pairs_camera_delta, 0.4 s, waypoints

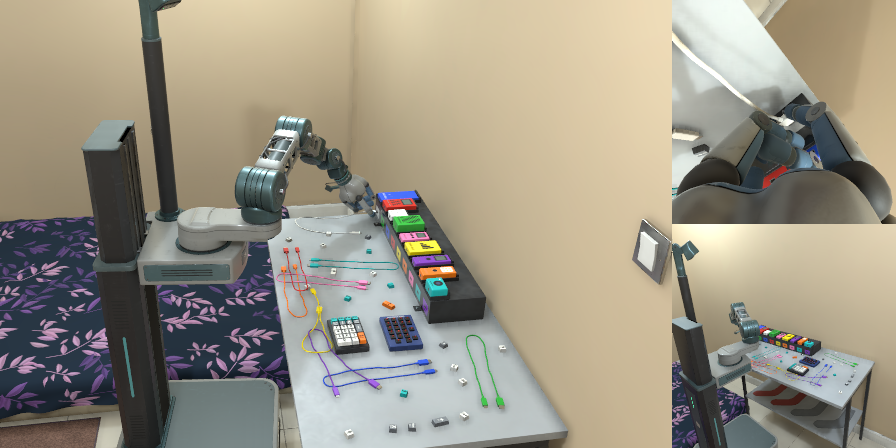R 119 -47 2427, 55 65 52, 80 -60 -10, 0, tips 0 21 128, 15 0 160, 0 -19 96, -15 0 161. Base. Camera 1115, 2 -89 -46

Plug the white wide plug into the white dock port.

position x=+1 y=+0 z=+0 rotation rx=+0.1 ry=+0.1 rz=-0.1 thumb thumb_x=+0 thumb_y=+6 thumb_z=-7 index index_x=+6 index_y=+0 index_z=+0 middle middle_x=+0 middle_y=-5 middle_z=+2 ring ring_x=-6 ring_y=+0 ring_z=+0 | base forward=+0 left=+0 turn_left=+0.0
